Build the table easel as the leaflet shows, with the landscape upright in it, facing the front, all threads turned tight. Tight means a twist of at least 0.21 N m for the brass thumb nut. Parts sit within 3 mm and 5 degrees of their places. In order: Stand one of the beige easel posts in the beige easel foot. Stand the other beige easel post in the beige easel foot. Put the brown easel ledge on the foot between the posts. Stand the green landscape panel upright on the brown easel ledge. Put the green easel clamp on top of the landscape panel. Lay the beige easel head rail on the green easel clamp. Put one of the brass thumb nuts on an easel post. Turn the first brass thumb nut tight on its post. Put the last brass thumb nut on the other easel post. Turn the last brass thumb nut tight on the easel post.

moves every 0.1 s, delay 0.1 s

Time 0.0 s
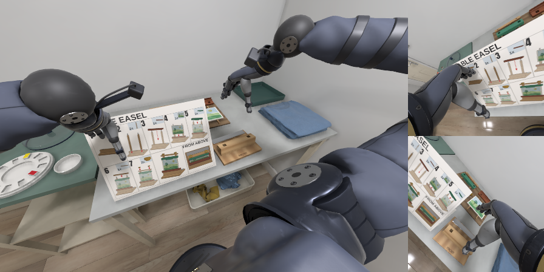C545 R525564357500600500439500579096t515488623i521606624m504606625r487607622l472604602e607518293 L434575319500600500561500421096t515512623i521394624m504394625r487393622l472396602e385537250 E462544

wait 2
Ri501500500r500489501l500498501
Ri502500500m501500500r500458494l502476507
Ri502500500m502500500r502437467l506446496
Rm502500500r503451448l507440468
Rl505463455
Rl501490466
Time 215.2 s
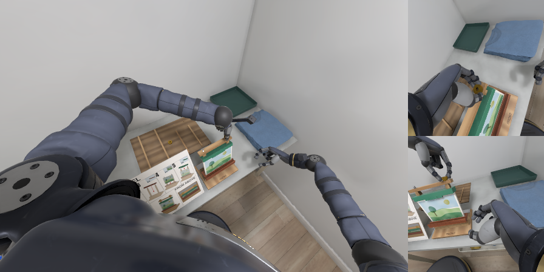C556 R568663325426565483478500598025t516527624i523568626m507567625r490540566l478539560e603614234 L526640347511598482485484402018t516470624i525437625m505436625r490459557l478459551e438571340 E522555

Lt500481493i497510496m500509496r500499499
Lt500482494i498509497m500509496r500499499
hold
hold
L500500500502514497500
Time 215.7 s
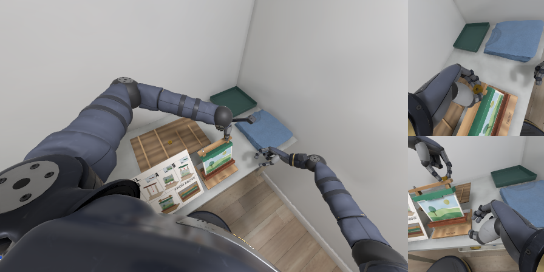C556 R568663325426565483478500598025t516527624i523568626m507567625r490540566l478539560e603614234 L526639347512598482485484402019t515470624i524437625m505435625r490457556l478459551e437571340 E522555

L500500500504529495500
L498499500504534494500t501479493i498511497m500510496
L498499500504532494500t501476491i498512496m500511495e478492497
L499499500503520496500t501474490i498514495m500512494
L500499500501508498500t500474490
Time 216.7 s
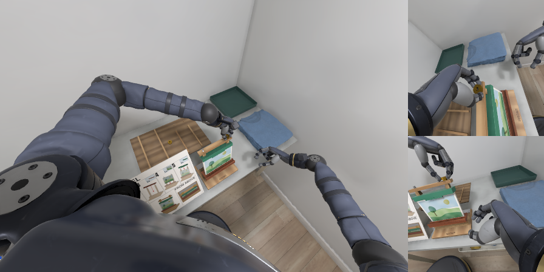C556 R568663325426565483478500598025t516527624i523568626m507567625r490540566l478539560e603614234 L525639347512598482438493422018t517470624i525438625m505436625r490457556l478459551e426568338 E522555

hold
L500499500501510498500
L500499500502519497500
L499500501503523496500
L499500500503523495500t497474490e496486501
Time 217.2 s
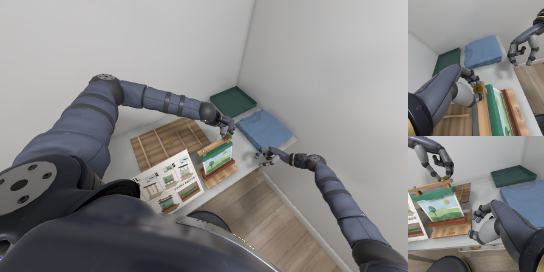C556 R568663325426565483478500598025t516527624i523568626m507567625r490540566l478539560e603614234 L525639347511598482428496431018t517469624i525438625m505436625r490457556l478459551e425567338 E522555

L499500500502523495500
L500499500502522496500
L500499501502514497500
hold
Lt494475490
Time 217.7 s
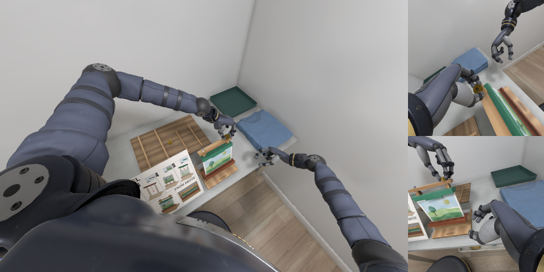C556 R568663325426564483478500598025t516527624i523568626m507567625r490540566l478539560e603614234 L525640347512598482408504461017t519469624i525438625m505437625r490457556l478459551e425560339 E522555

hold
hold
L500500500501505500500t493475490
L500500500501508499500
L500499500501509498500
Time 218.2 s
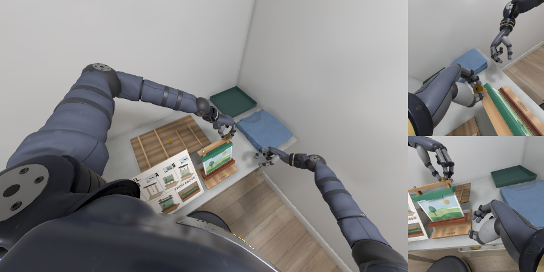C556 R568663325426565483478500598025t516527624i523568626m507567625r490540566l478539560e603614234 L525640347512598482407504464017t519469624i525438625m505437625r490457556l478459551e425560339 E522555

L500499500501509498500t491475490
L500499500501508498500
L499499500501506499500e500502500
L499499500501504499500
L500499500
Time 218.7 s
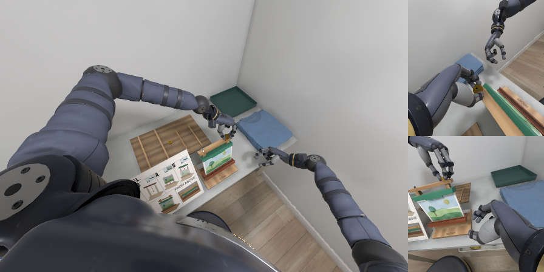C556 R568663325426565483478500598025t516527624i523568626m507567625r490540566l478539560e603614234 L525639347512598482403507476017t519469624i525438625m505437625r490457556l478459551e425561339 E522555

Lt490475489
hold
hold
Lt494487496i499507498m501506498
Lt501500500i500501500m500501500
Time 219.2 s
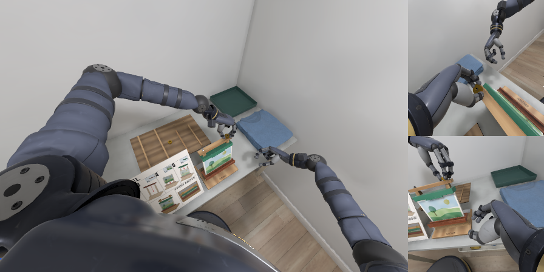C556 R568663325426565483478500598025t516527624i523568626m507567625r490540566l478539560e603614234 L525639347512598483403508478017t518469624i524438625m505437625r490457556l478459551e425561339 E522555

Lt500502500i500498500m500499500
Lt499502500i500497500m500497500
Lt499503500i500496500m500496500
Lt498507500i500493500m500492500r500501502l500501501
Lt497506500m500494500r500502506l501503503
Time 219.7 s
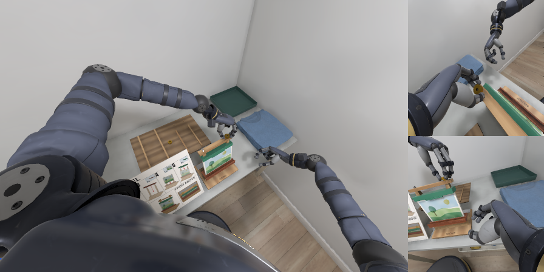C556 R568663325426565483478500598025t516527624i523568626m507567625r490540566l478539560e603614234 L525639348512598483403508478024t519472624i525434625m505434625r490457556l478459551e425561339 E522555

Li499496500m501497500r500501504l501502505
Li499498500
Lt499501500m501500500r500501505l500500502
Lr500501505l500500502
Lt499500500
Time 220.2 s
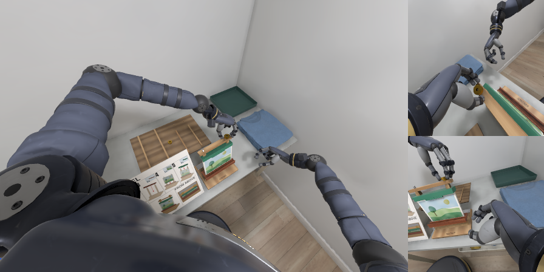C556 R568663325426565483478500598025t516527624i523568626m507567625r490540566l478539560e603614234 L525639347512598482403508478035t516478624i524428625m506428625r490459561l479461556e425561339 E522555

Lt499500500r500500502l501500502
hold
Ll500500502
L500500500500499501500
L500500500499496501500l500500501
L500500500499492501500
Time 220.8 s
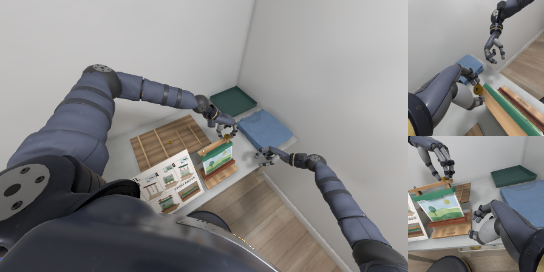C556 R568663325426565483478500598025t516527624i523568626m507567625r490540566l478539560e603614234 L525639347512598482403508478036t515479624i524428625m506428625r490460566l479461559e425560339 E522555

L500500499499489502500
L500500498498485503500
L500500498497480504500e496511498
L501500500497476505500e491528495
L500500501497474505500
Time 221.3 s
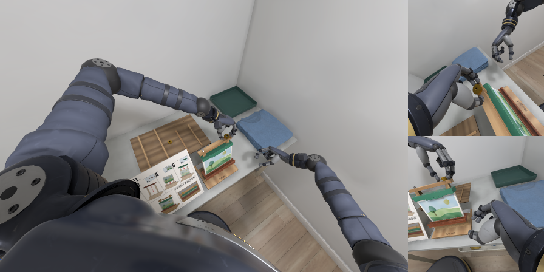C556 R568663325426565483478500598025t516527624i523568626m507567625r490540566l478539560e603614234 L525639347511598482411502455036t515479624i524428625m506428625r490460566l479461559e425559339 E522555

L499500501496468505500
L501499500496460507500t500498500i500502500m500502500
L502500500495455508500t500494500
L502500500495455508500t500499500i500501500m500501500e533508505
L501500499496467506500
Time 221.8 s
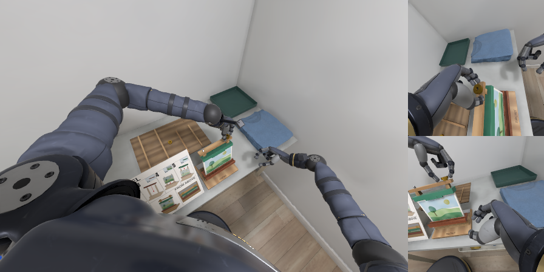C556 R568663325426565483478500598025t516527624i523568626m507567625r490540566l478539560e603614234 L526639347512598482457489410032t515476624i524429625m506430625r490460566l479461559e430571338 E522555

L500500499498483504500t500499500i500502500m500502500
L499501499499496502500t500496500i500510500m500505500
L499500500500503500500t500493500i500507500
L499499500501506499500t500496500i500505500m500505500
L500500499501506499500t500499500i499500500m500505500
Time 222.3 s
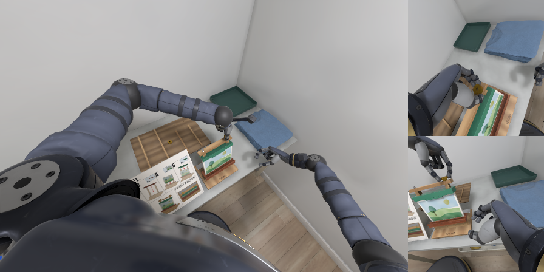C556 R568663325426565483478500598025t516527624i523568626m507567625r490540566l478539560e603614234 L526639347512598482486484402023t515473624i524436626m506433625r490460566l479461559e437571339 E522555

L500500499500505499500t500493498i499505498m500504498r500500499
L500500499500505499500t501482495i499510497m499507497r500500497l501500498
L500500500501505499500t501480494i499511497m499508496
L499500500501506499500m500509497r500500497l501500497
L499500500501512498500i498510497r500500497
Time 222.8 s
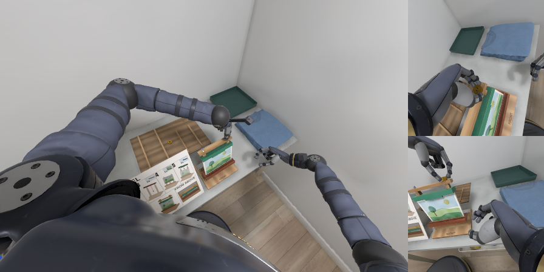C556 R568663325426565483478500598025t516527624i523568626m507567625r490540566l478539560e603614234 L526639347512598482476486404019t516470624i524438625m506435625r490460564l479461558e434571339 E522555

L499500500502519497500r500500497l501500497
L500499500503522496500t499480493i498511496m499510496r500500497
L499499500503523496500t498477492i498513496r500500497l500500498e485493498
L499500500502521496500t497474490i498514495m500510495r500499497l500500498
L500500500502517496500t495474490i498515495l500499498
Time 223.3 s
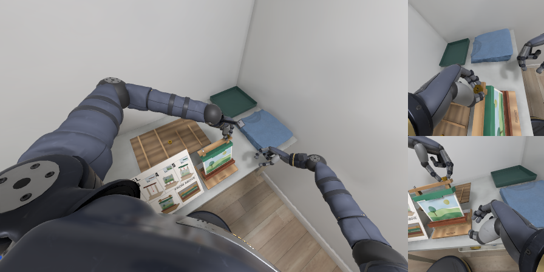C556 R568663325426565483478500598025t516527624i523568626m507567625r490540566l478539560e603614234 L526639347511598482445491417017t520470624i524437625m505438624r490460559l479461554e428569338 E522555

L500499501502511497500t493474490
Lt491475490m500508497r499499499l500499499
hold
Lt489475490r500499499l500499499
hold
Lt488475489r500499499l500499499
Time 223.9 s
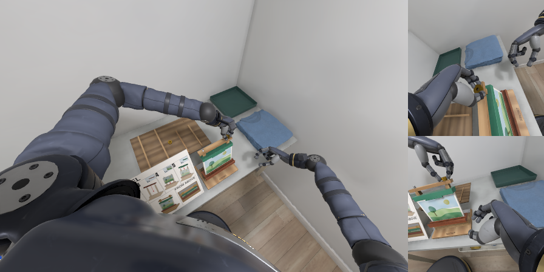C556 R568663325426565483478500598025t516527624i523568626m507567625r490540566l478539560e603614234 L526639347512598483432495427016t522469624i524437626m506438624r490458557l478459551e425568338 E522555

Lt490478492i498513496m500507497
Lt495491498i499506499m500503499
Lt500501500i500499500m500499500r500501501l500501501
Lt500502500i500498500m500498500
L499500500t500503500i500497500m500497500
Lt499503500i500496500m500496500
Lt496507500i500493499m501492500r500500502l501500502
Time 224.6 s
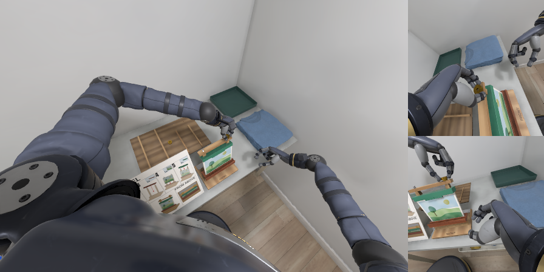C556 R568663325426565483478500598025t516527624i523568626m507567625r490540566l478539560e603614234 L525639348512598483432495427022t523472624i523435626m505436625r490459557l478460552e425568338 E522555

L500500499t495506500r500501506l501500503
Lt495504500l500501503
Lt496501500i500499500r500500503l501502503
Lr500500502l501502503
Lr500500502
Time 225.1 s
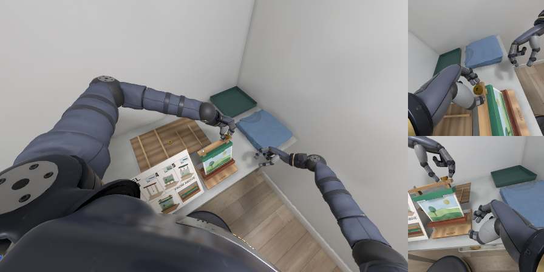C556 R568663325426565483478500598025t516527624i523568626m507567625r490540566l478539560e603614234 L525639347512598483432495427036t517478624i523428625m506428625r490460563l479461556e425568338 E522555

Lt499500500r500500502l500500502
Lr500500502
hold
Ll500499501
L500497500
L499493501t500502500i500498500m500498500
L495487503500498500500
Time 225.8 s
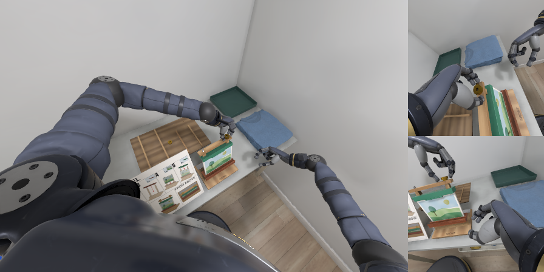C556 R568663325426565483478500598025t516527624i523568626m507567625r490540566l478539560e603614234 L525639347512598483432495427036t515478624i523428625m506428625r490460566l479461559e425568338 E522555

L491483506499495501500
L482486510499491501500e485489497
L472491513499487501500e478491494
L462501516499484501500e472497490
L456509517499482502500e472501488
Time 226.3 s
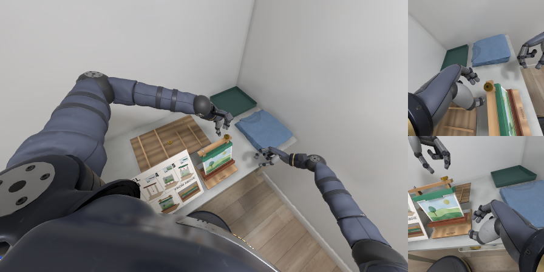C556 R568663325425564483478500598025t516527624i523568626m507567625r490540566l478539560e603614234 L518632352513598483442494419039t515480624i523426625m506426625r490460566l479461559e418564336 E522555

L453516517499482502500e472503486
L453520516500482503500
L454523515500483503500
L455525514500483503500
L455527514501483503500
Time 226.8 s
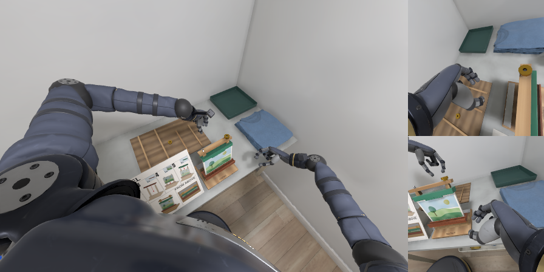C556 R568663325426565483478500598025t516527624i523568626m507567625r490540566l478539560e603614234 L493641361515598487472491404039t515480624i523426625m506426625r490460566l479461559e404566329 E522555

L456528513501483504500e488506490
L457530513501483504500e491505492
L458531512501483504500
L458533511501483504500
L459533510502483504500
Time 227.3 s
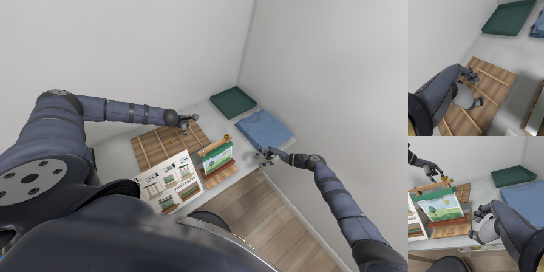C556 R568663325426565483478500598025t516527624i523568626m507567625r490540566l478539560e603614234 L470657369512599492504492400039t515480624i523426625m506426625r490460566l479461559e397570323 E522555

L460534510502483505500
L461535509502483505500
L464535509502483505500e508515501
L467535508502483505500e511514503
L474532506502486505500
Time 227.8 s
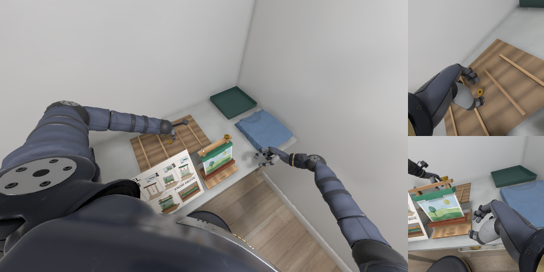C556 R568663325426565483478500598025t516527624i523568626m507567625r490540566l478539560e603614234 L448676374505600498536496407039t515480624i523426625m506426625r490460566l479461559e398578321 E522555

L482529503501490504500
L491520502501494502500
L497512501
L499505500500499500500
hold
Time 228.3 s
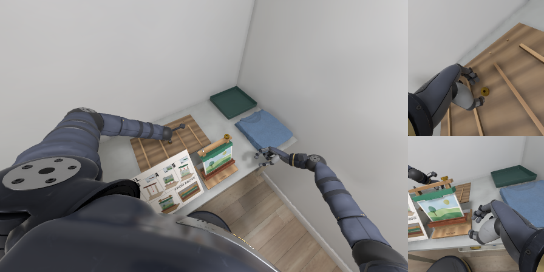C556 R568663325426565483478500598025t516527624i523568626m507567625r490540566l478539560e603614234 L439689376500600501551500414039t515480624i523426625m506426625r490460566l479461559e403585322 E522555

hold
hold
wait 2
L501503500
L501507500
L501511500
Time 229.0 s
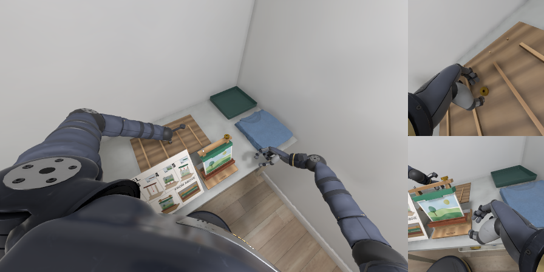C556 R568663325426565483478500598025t516527624i523568626m507567625r490540566l478539560e603614234 L439690377500600500551500414039t515480624i523426625m506426625r490460566l479461559e404586322 E522555

L500514501500500501500
L501516501
L500514501t500496500i500503500m500503500
L500511499t500488500i500511500m500511500
L499507499i500511500
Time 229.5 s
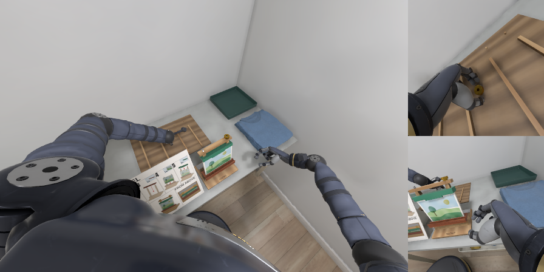C556 R568663325426565483478500598025t516527624i523568626m507567625r490540566l478539560e603614234 L439697377500600500551500414035t515478624i523428625m506428625r490460566l479461559e408590322 E522555

L500503500t500498500i500501500m500500501
Lt500496498i500499499m500499499r500500499l500500499
Lt501490497i499502499m500502498r500500497l500500497
Lt501486497i499507499m500507498l501500497
Lr500500497
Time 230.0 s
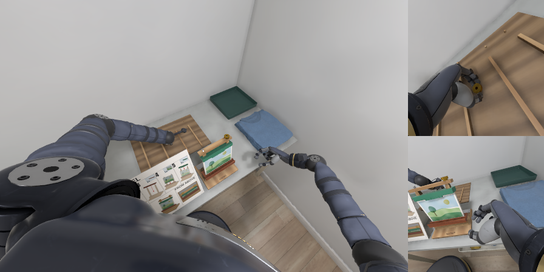C556 R568663325426565483478500598025t516527624i523568626m507567625r490540566l478539560e603614234 L439699377500600500551500414021t515470623i523433625m506433624r490460564l479461557e409592322 E522555

Lt501489497r500500497l501499498
Li499507498m500507498l500500498
Lr500500497l500500498
Lt501488497r500500497l500500498
hold
Lm499506498r499499498l500499498
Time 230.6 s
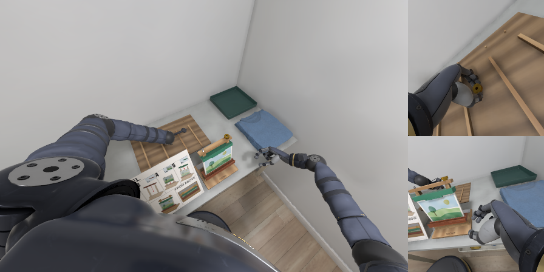C556 R568663325426565483478500598025t516527624i523568626m507567625r490540566l478539560e603614234 L439698377500600500551500414020t515470624i523434625m507434625r491460559l479460554e409592322 E522555

hold
hold
L500497500r500499499l500499499
L500492500e497492503
L501483500
L502475499500499499500t501488496r500498499
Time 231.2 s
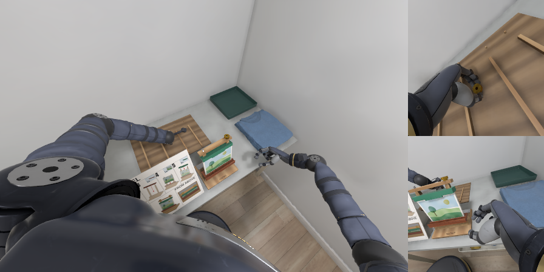C556 R568663325426565483478500598025t516527624i523568626m507567625r490540566l478539560e603614234 L439697377500600500551500414020t515470624i523434625m506434625r490459557l478459551e408590322 E522555

L506468496499498498500
L511463492497498498500
L517460488496498497500
L521460485496497496500e490480501
L525461483496497496500e493482502
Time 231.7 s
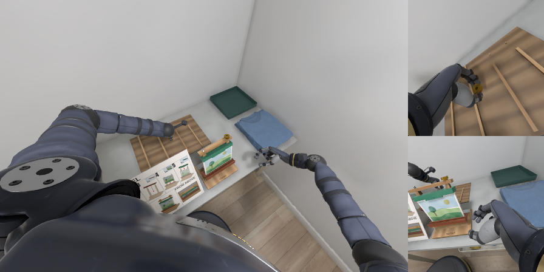C556 R568663325426565483478500598025t516527624i523568626m507567625r490540566l478539560e603614234 L444680373503600497553496416020t515470624i523434625m506434625r490457556l478458551e401581322 E522555

L527462481496497496500e496485503
L528463479496498497500
L528464478497498497500
L530466477497499497500
L530468476496500497500
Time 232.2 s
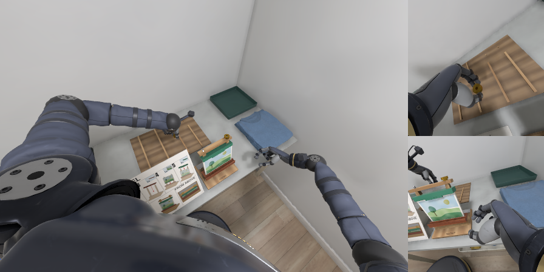C556 R568663325426564483478500598025t516527624i523568626m507567625r490540566l478539560e603614234 L459659362510599492557487419020t515470624i523434625m506434625r490457556l478458551e398574323 E522555

L531468476496500498500
L532469475497501498500
L533471474497502498500e515495512
L532472473497503498500e520495513
L533474471498504498500e523496514
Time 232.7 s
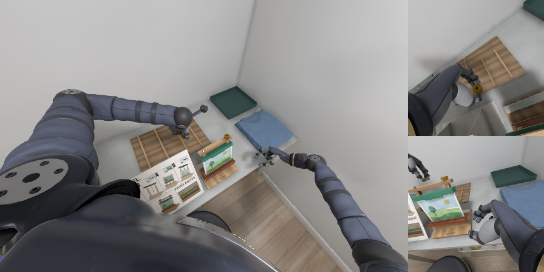C556 R568663325426565483478500598025t516527624i523568626m507567625r490540566l478539560e603614234 L474643350514598487556481419020t515470624i523434625m506434625r490457556l478458551e404572328 E522555

L533477470499506499500e526500514
L531484471499508500500t500488497e528502513
L528491474499509500500
L521500480500508500500
L513507485501506500500
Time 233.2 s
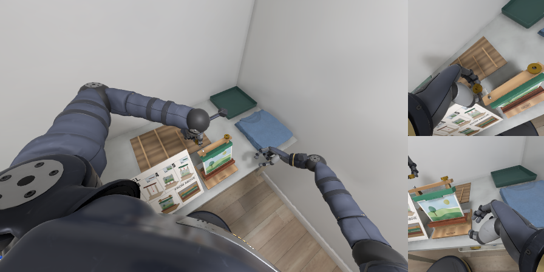C556 R568663325426565483478500598025t516527624i523568626m507567625r490540566l478539560e603614234 L492632333514598482545478413020t515470624i523434625m506434625r490457556l478458551e418572335 E522555

L506509492
L502508497500501500500
hold
hold
L500500500
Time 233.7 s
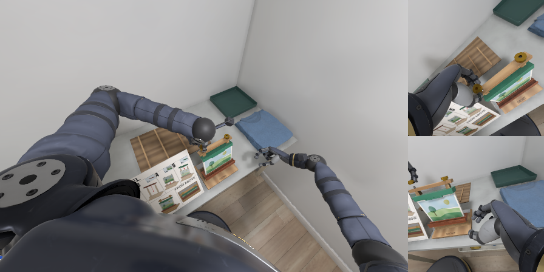C556 R568663325426565483478500598025t516527624i523568626m507567625r490540566l478539560e603614234 L496635329512598483540479411020t514470624i523435625m506434625r490457556l478458551e423575335 E522555

hold
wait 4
L500501500499501500500
L501502500
L501503500498501501500
L501503500
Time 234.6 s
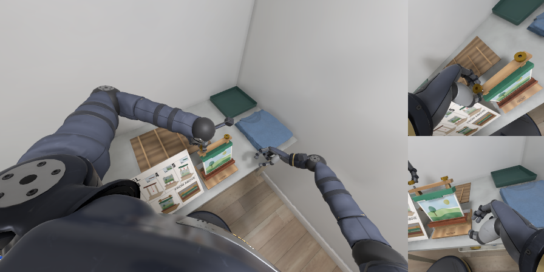C556 R568663325426565483478500598025t516527624i523568626m507567625r490540566l478539560e603614234 L496636329512598482539478411020t514470624i523435625m506434625r490457556l478458551e422575335 E522555

hold
hold
L500500500
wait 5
L500500500
L500501500
L501503500
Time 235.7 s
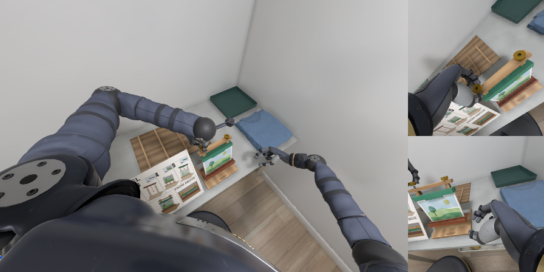C556 R568663325426565483478500598025t516527624i523568626m507567625r490540566l478539560e603614234 L496637329511597480539477411020t514470624i523435625m506434625r490457556l478458551e423575335 E522555

L501504499
L501505499
L500504499
L500502499
L500502499
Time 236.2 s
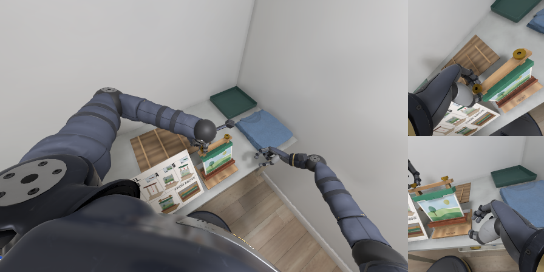C556 R568663325426565483478500598025t516527624i523568626m507567625r490540566l478539560e603614234 L496639329511597480539477411020t514470624i523435625m506434625r490457556l478458551e423576335 E522555

hold
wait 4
L500501500500503500500
L500501500501508499500
L499501499502523495500
L499501499504539492500e462486490
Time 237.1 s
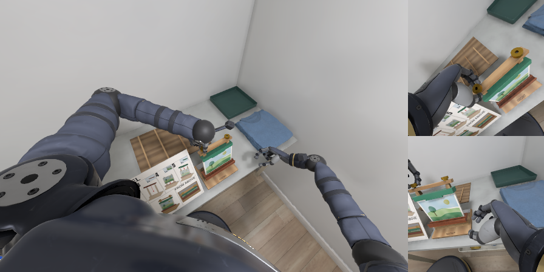C556 R568663325426565483478500598025t516527624i523568626m507567625r490540566l478539560e603614234 L496639329511597480530478407020t514470624i523435625m506434625r490457556l478458551e422576335 E522555

L498501499505547490500
L498501499505549490500
L498501499505549490500e458482479
L499501499506548489500
L499501500505544490500
